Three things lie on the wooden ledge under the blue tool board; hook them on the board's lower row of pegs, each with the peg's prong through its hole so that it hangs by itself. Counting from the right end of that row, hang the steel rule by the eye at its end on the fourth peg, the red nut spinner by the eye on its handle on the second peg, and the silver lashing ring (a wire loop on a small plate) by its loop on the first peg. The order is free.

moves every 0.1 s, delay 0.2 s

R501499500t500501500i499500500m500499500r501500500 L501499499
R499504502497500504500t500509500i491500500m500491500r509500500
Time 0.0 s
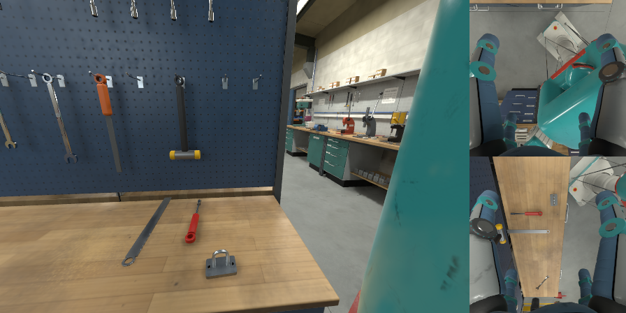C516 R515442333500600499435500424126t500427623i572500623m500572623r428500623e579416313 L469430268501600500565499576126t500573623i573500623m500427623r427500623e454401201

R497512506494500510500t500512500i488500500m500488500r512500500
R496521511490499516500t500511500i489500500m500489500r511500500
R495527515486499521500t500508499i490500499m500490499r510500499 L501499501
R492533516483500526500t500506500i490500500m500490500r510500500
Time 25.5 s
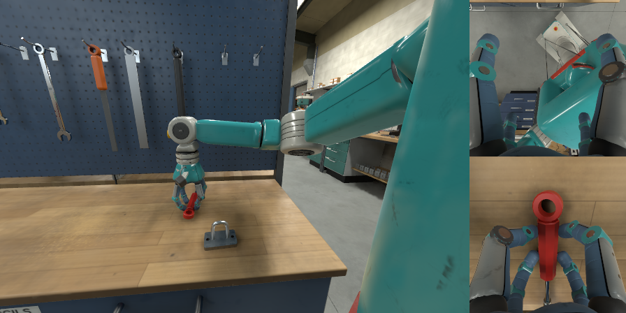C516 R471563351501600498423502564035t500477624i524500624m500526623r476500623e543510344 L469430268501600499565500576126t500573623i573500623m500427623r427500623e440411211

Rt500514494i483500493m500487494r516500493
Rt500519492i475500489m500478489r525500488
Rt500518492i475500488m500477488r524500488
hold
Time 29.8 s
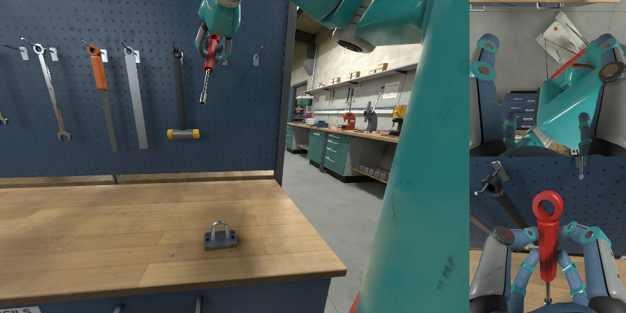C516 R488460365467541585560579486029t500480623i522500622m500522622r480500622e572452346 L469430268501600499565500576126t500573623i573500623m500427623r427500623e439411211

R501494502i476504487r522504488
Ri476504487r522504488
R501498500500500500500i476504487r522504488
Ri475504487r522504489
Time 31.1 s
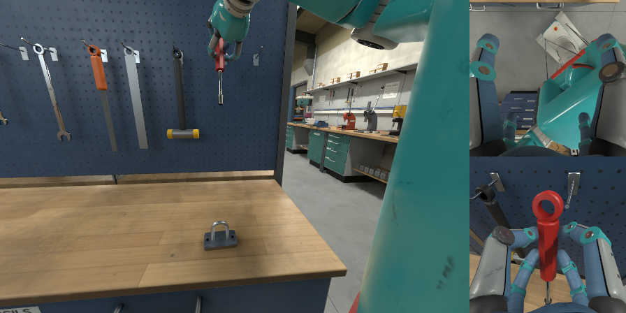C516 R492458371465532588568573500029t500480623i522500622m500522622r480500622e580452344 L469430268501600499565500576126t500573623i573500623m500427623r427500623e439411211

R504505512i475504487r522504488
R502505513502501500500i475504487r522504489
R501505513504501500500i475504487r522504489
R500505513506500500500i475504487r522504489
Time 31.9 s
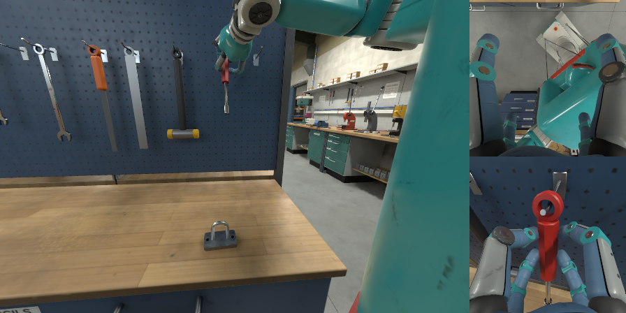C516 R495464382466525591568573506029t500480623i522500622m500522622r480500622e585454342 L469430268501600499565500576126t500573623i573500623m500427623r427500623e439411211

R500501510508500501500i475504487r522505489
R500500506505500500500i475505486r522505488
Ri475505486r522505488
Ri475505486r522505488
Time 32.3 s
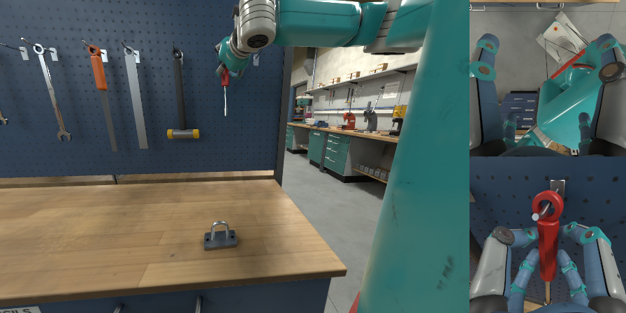C516 R495465387466513593567572515029t500480623i522500622m500522622r480500622e586456343 L469430268501600499565500576126t500573623i573500623m500427623r427500623e439411211

R501498499t500516492i475505487r522505488
Rt500512494i481502491m500483493r517502492
R501498499t500504498i493501498m500494498r506501498
R501498498t500499500i501500500m500501500r499500500
R501498497t500498500i502500500m500502500r498500500
R501498496t500497500i503500500m500503500r497500500
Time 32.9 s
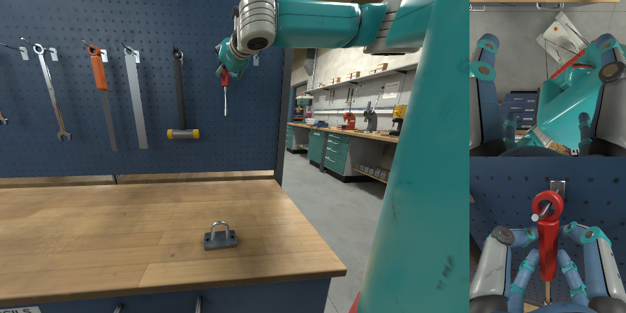C516 R495465388466512593567572515030t500479623i522500622m500522622r479500623e586456343 L469430268501600499565500576126t500573623i573500623m500427623r427500623e439411211

R501499492t500496500i504500500m500504500r496500500
R501499486t500486500i513500500m500513500r487500500
R502499476499500501500t500479500i522500500m500521500r480500500
R502500468496501504500t500481500r480500500
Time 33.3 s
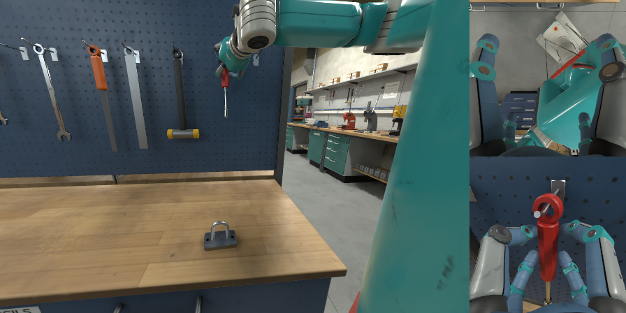C516 R495465386466512593567572515037t500475623i525500623m500526623r476500623e586456343 L469430268501600499565500576126t500573623i573500623m500427623r427500623e439411211

R503503465487503510500i513500500m500512500
R502506465478505517500i505500500
R502509466473508522500
R501512467471511524500e485496504
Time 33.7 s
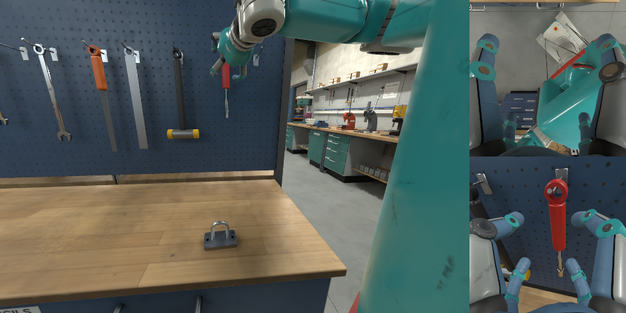C516 R496465374466518592562578507076t500455623i545500623m500545623r456500623e584456343 L469430268501600499565500576126t500573623i573500623m500427623r427500623e439411211

R501514467471514524500
R501516467471516523500
R500518467472518522500
R500520468473520521500
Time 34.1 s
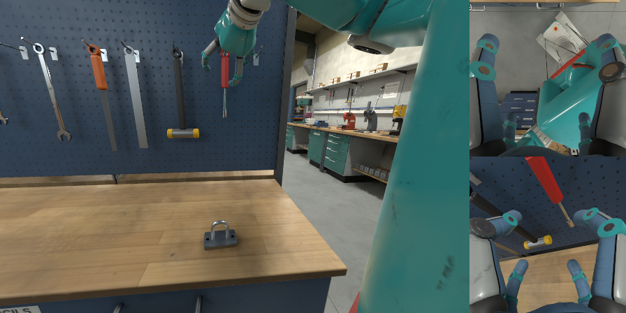C516 R496471359470544585530588465079t500454623i546500623m500546623r454500623e578454345 L469430268501600499565500576126t500573623i573500623m500427623r427500623e440411211

R499523469473522520500e483499504
R499525470474524519500e487492501
R499526470475527518500e486496502
R500528471476529517500e484506504
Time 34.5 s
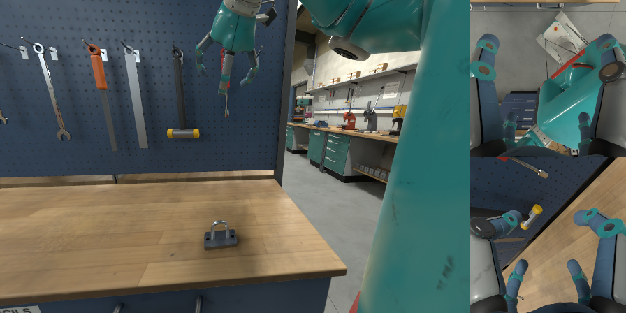C516 R497481345475567570488569429079t500454623i546500623m500546623r454500623e570455348 L469430268501600499565500576126t500573623i573500623m500427623r427500623e440411211

R499530473477530515500e484511505
R498531475478531514500
R498533476480532512500
R499535478481533510500
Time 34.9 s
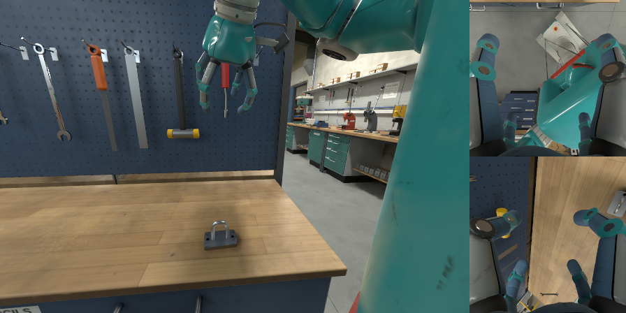C516 R496494332482584552443534425079t500454623i546500623m500546623r454500623e563456349 L469430268501600499565500576126t500573623i573500623m500427623r427500623e440411211

R499537480481535509500
R499537483482536508500
R499538486484536506500
R499538488486535505500
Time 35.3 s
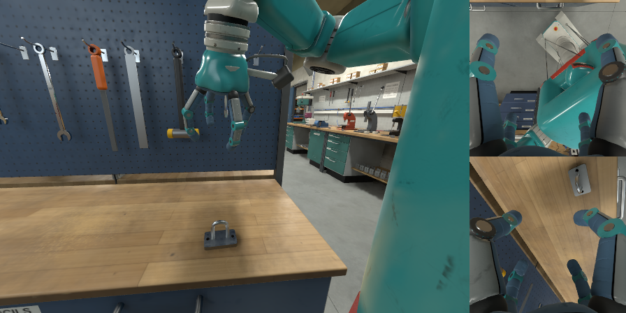C516 R496507323488593535413508451079t500454623i546500623m500546623r454500623e557464351 L469430268501600499565500576126t500573623i573500623m500427623r427500623e440411211

R499536491487533503500
R499534494489531502500
R499531497491528501500
R500527498492525500500
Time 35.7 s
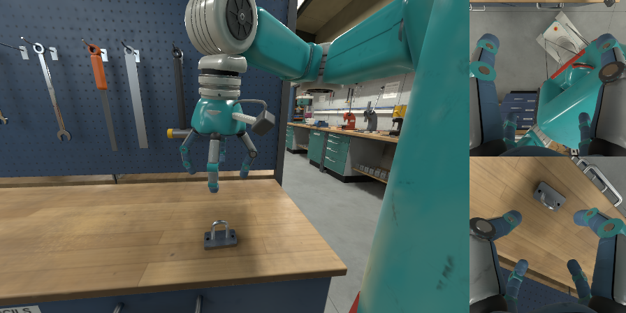C516 R495524317494598517400494502079t500454623i546500623m500546623r454500623e556475352 L469430268501600499565500576126t500573623i573500623m500427623r427500623e440411211

R501523500494521500500
R500520501495518500500
R500516501496515500500
R500512500497511499500
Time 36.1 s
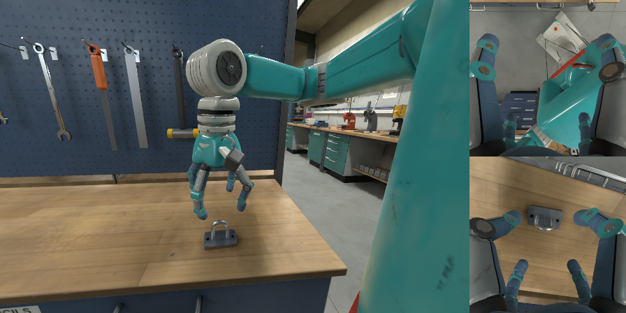C516 R495538315499600505409497542079t500454623i546500623m500546623r454500623e557483352 L469430268501600499565500576126t500573623i573500623m500427623r427500623e440411211

R500506500498506500500
hold
hold
hold
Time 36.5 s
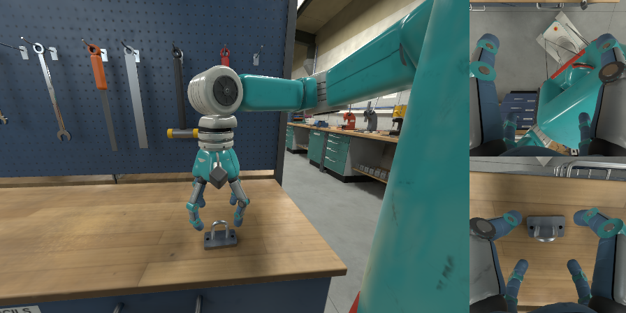C516 R495545315500600500420500560079t500454623i546500623m500546623r454500623e558487351 L469430268501600499565500576126t500573623i573500623m500427623r427500623e440411211

R501511505500499499500
R501524510500498499500
R502530511499498500500
R501529509499498500500
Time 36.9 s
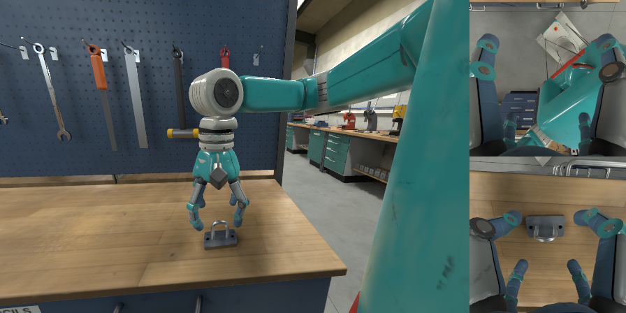C516 R495547316500600499420500560079t500454623i546500623m500546623r454500623e559488351 L469430268501600499565500576126t500573623i573500623m500427623r427500623e440411211

R501526505
R500521501
R500515500
R501510500
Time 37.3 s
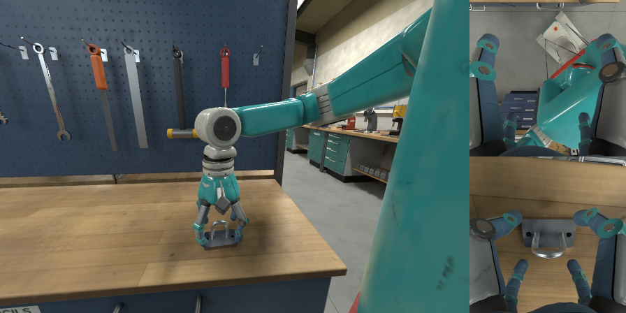C516 R495560320501600498418502558079t500454623i546500623m500546623r454500623e560494350 L469430268501600499565500576126t500573623i573500623m500427623r427500623e440411211

R501505499
R501503499
Rm500501501
Ri501500500
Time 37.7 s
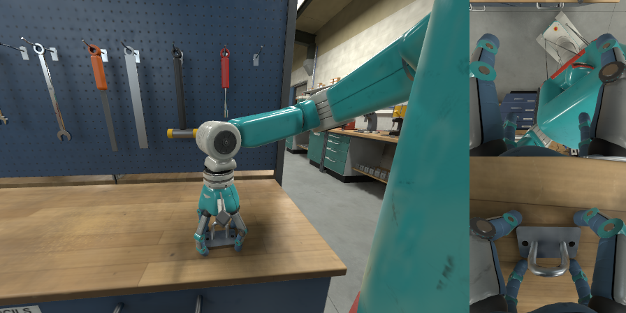C516 R495564320500600499418501558079t500454623i546500623m500546623r453500623e560496350 L469430268501600499565500576126t500573623i573500623m500427623r427500623e440411211

R501502499t500504500i496500500m500496501r505500501
R501499499t500505500i495500500m500495500
R501497499t500505500m500495500
R501496499t500505500i495500500m500495500r505500500
Rt500505500i495500500m500495500r505500500
R500498500t500505500i495500500m500495500r505500500
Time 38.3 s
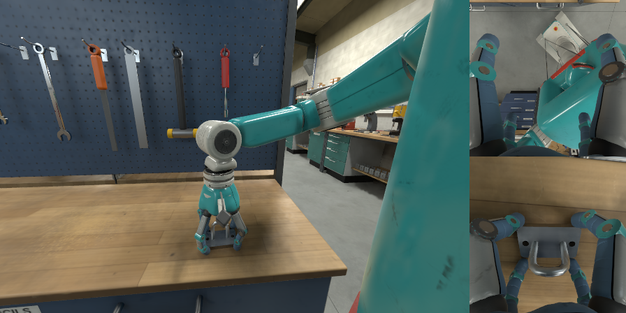C516 R495564320501600499418501558073t500457623i543500623m500544623r455500623e560496350 L469430268501600499565500576126t500573623i573500623m500427623r427500623e440411211

Rt500505500i495500500m500495500r505500500
Rt500501500i500500501m500495500r505500500
Rt500504499i494500499m500494499r506500499
Rt500511497i484500496m500484496r516500496
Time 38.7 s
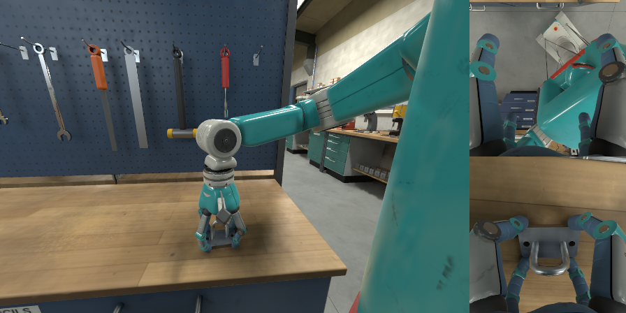C516 R495563320501600498418502558063t500462623i539500623m500538623r461500624e560496350 L469430268501600499565500576126t500573623i573500623m500427623r427500623e440411211

Rt500518494i474500491m500476492r525500492
Rt500516495i477500493m500478493r522500493
Rt500512497i480500494m500481494r519500494
Rt500513496i478500493m500480493r520500493
Rt500514496i477500493m500478493r521500493
Ri476500492m500477492r522500492
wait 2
R501490496
R502478494501500500500
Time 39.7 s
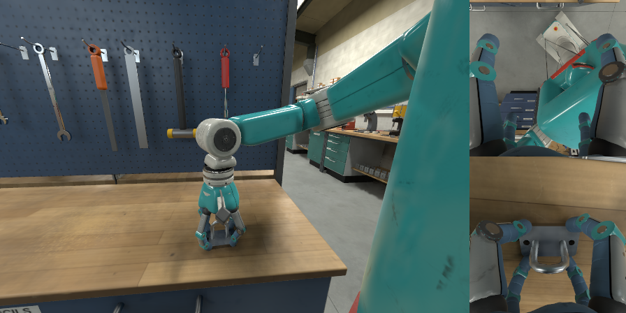C516 R495563320501600498418502558055t500467622i536500623m500535622r465500622e560496350 L469430268501600499565500576126t500573623i573500623m500427623r427500623e440411211

R503464496503500501500
R506453499506501501500
R510444507509501501500
R514440516511501501500
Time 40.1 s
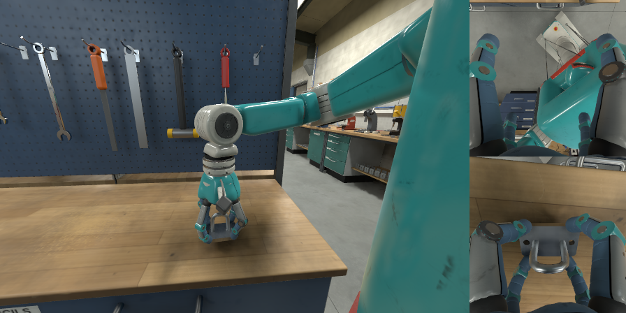C516 R496555319500600500418500558055t500467622i536500623m500535622r465500622e561492350 L469430268501600499565500576126t500573623i573500623m500427623r427500623e440411211

R517439523512501501500
R519440528511501501500
R520441532509501501500
R521443535509501501500
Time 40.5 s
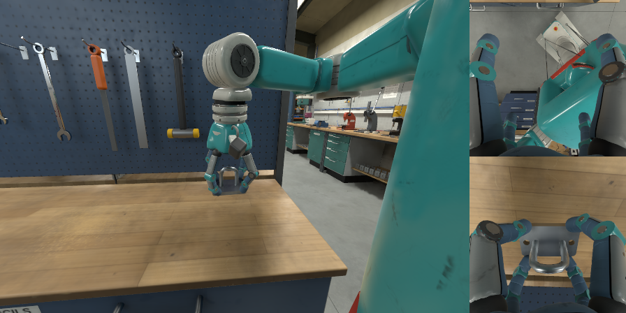C516 R501530326499599516419490558055t500467622i536500623m500535622r465500622e566476351 L469430268501600499565500576126t500573623i573500623m500427623r427500623e440411211

R521445536508501501500
R521445537507502501500
R520446538507502501500
R520447538507501501500
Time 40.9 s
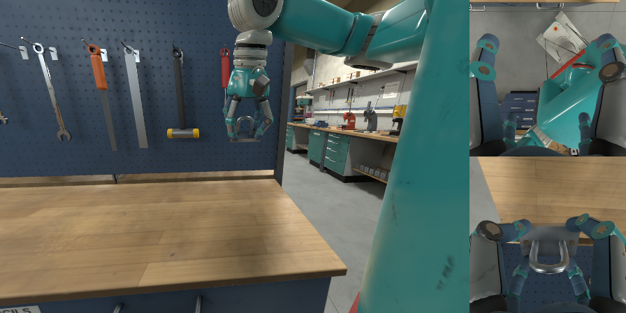C516 R510506341498596529420481557055t500467622i536500623m500535622r465500622e581460346 L469430268501600499565500576126t500573623i573500623m500427623r427500623e440411211

R518450536507501501500
R516453533506502501500
R513457529505502500500
R510461525504501500500
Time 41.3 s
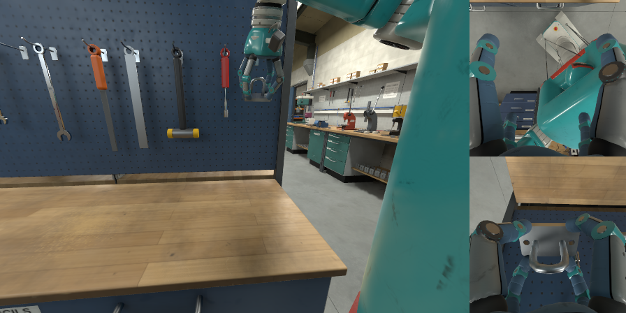C516 R518484358497592538422474557055t500467622i536500623m500535622r465500622e590453340 L469430268501600499565500576126t500573623i573500623m500427623r427500623e440411211

R507466520504501501500
R505471516
R504475512503501501500
R502480509
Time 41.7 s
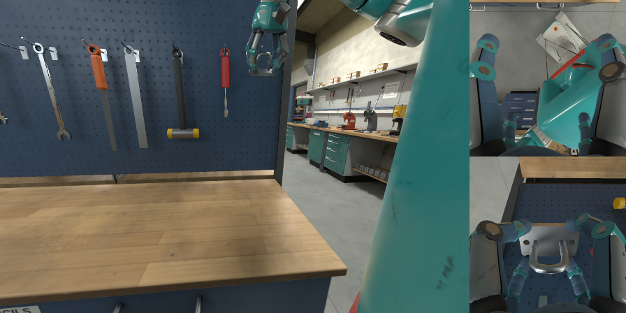C516 R522469369497590543423470557055t500467622i536500623m500535622r465500622e589451340 L469430268501600499565500576126t500573623i573500623m500427623r427500623e440411211

R501488504501501500500
hold
hold
hold
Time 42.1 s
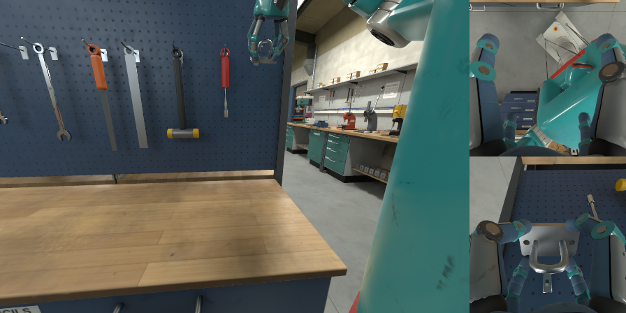C516 R523460374496589546424468557055t500467622i536500623m500535622r465500622e586451341 L469430268501600499565500576126t500573623i573500623m500427623r427500623e440411211

hold
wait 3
R501496505501500500500e500497499
R501493511
R500491514
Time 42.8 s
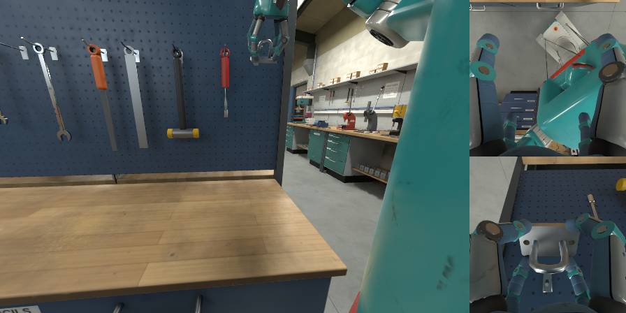C516 R523460374497589546424468557055t500467622i536500623m500535622r465500622e586451341 L469430268501600499565500576126t500573623i573500623m500427623r427500623e440411211

R500491514
R500492514501500500500
R500493514e497496500
R500495514
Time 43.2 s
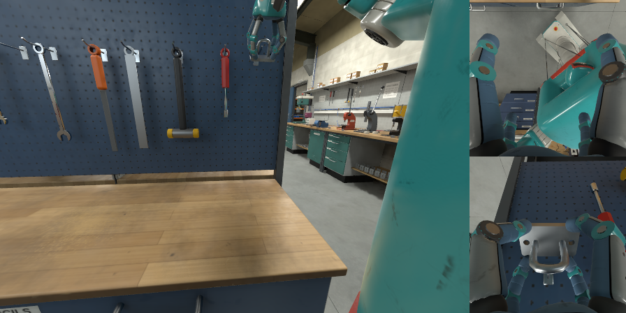C516 R523457381497588546425467557055t500467622i536500623m500535622r465500622e584450342 L469430268501600499565500576126t500573623i573500623m500427623r427500623e440411211

R501496515
R500499515
R499501515
R499503511
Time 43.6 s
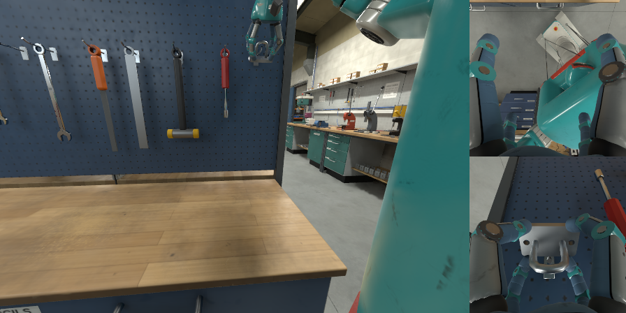C516 R523456387497588547425467557055t500467622i536500623m500535622r465500622e581449343 L469430268501600499565500576126t500573623i573500623m500427623r427500623e440411211

R500505507501501500500
R501503504
hold
hold
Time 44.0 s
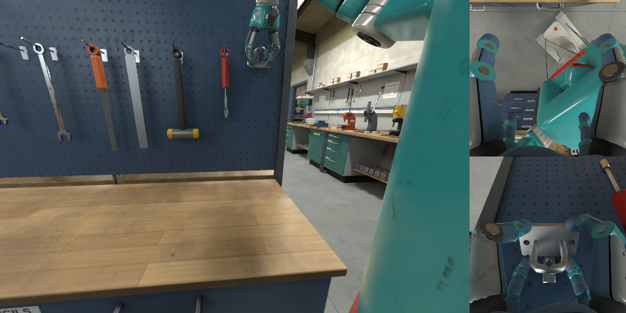C516 R522458392497588548425467557055t500467622i536500623m500535622r465500622e580450343 L469430268501600499565500576126t500573623i573500623m500427623r427500623e440411211

hold
Rt500512497i479500494m500480494r520500494
R500499499t500503499i490500498m500491498r508500498
R500498498t500493500i504500500m500505500r495500500
R501497498t500489501i509500501m500510501r490500501
R501493495t500487501i510500501m500512501r488500501
R501489491i510500500m500508500r492500500
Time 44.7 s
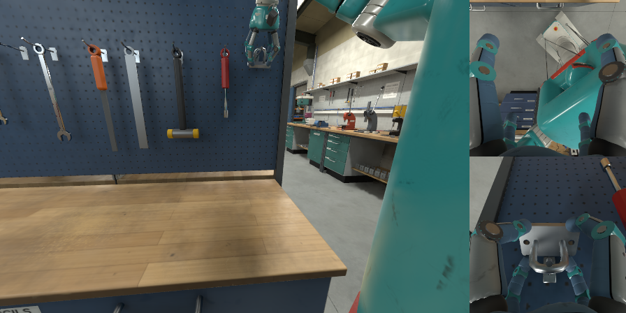C516 R522458392497588547425467557055t500466622i536500623m500535623r465500622e580450343 L469430268501600499565500576126t500573623i573500623m500427623r427500623e440411211

R501485484t500497500r497500500
R502484476i502500500e504490495
R503488466t500501500i499500500e511490492
R504495458t500501500i498500500e516491490
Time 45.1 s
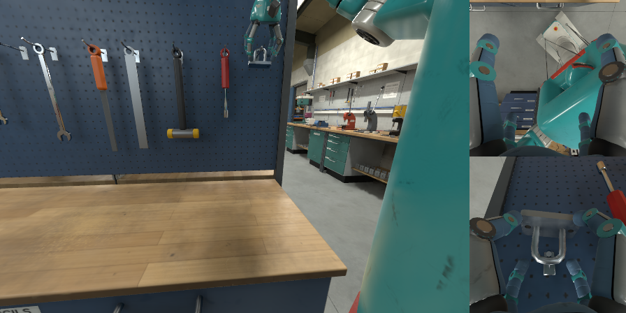C516 R522455389497588548425467557077t500454623i546500623m500545623r455500623e580449343 L469430268501600499565500576126t500573623i573500623m500427623r427500623e440411211

R504503459499500500500e516494490
R504508463
R503510469
R502510474
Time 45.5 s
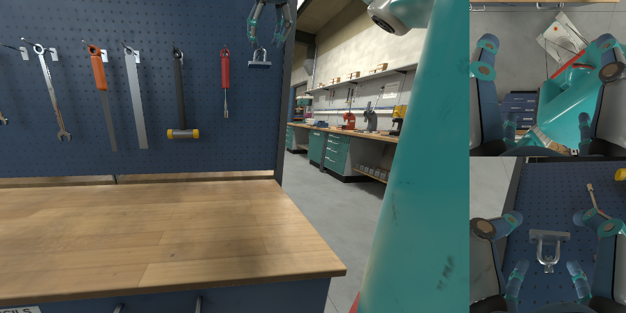C516 R524452372497588548425466557077t500455623i546500623m500545623r455500623e585445339 L469430268501600499565500576126t500573623i573500623m500427623r427500623e439411211

R501509479
R501507483
R501504490
hold
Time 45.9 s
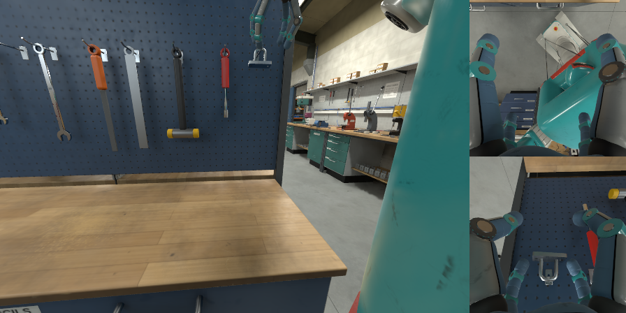C516 R525456361497588548425467557077t500455623i545500623m500545623r455500623e589445337 L469430268501600499565500576126t500573623i573500623m500427623r427500623e440411211

hold
hold
hold
hold
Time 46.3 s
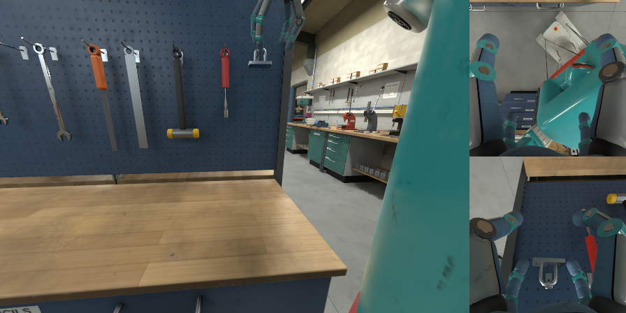C516 R525458358497588547425467557077t500455623i545500623m500545623r455500623e590445337 L469430268501600499565500576126t500573623i573500623m500427623r427500623e440411211

hold
hold
hold
hold
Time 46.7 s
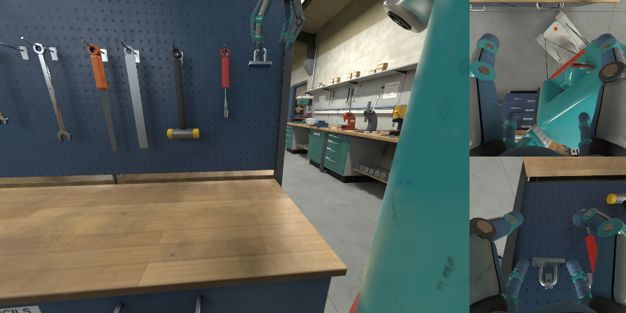C516 R525458358497588547425467557077t500455623i545500623m500545623r455500623e590445337 L469430268501600499565500576126t500573623i573500623m500427623r427500623e440411211

hold
hold
hold
hold
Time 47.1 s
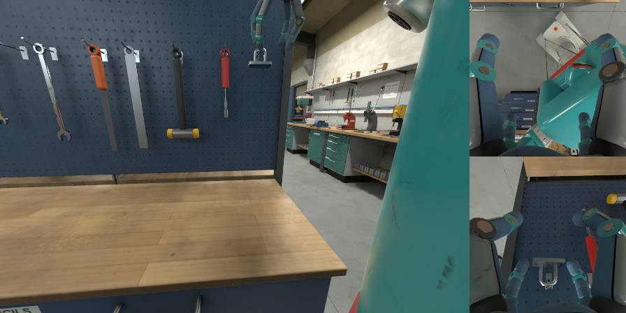C516 R525458358497588547425467557077t500455623i545500623m500545623r455500623e590445337 L469430268501600499565500576126t500573623i573500623m500427623r427500623e440411211

hold
hold
hold
hold
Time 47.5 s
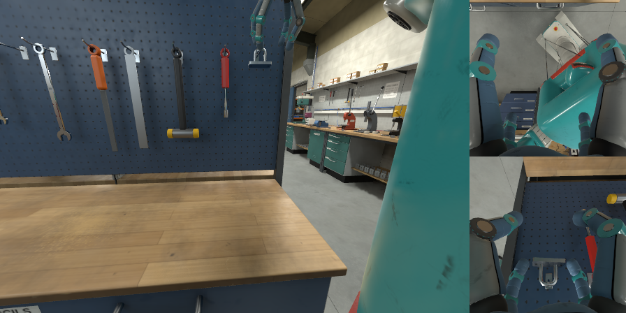C516 R525458358497588547425467557077t500455623i545500623m500545623r455500623e590445337 L469430268501600499565500576126t500573623i573500623m500427623r427500623e440411211

done
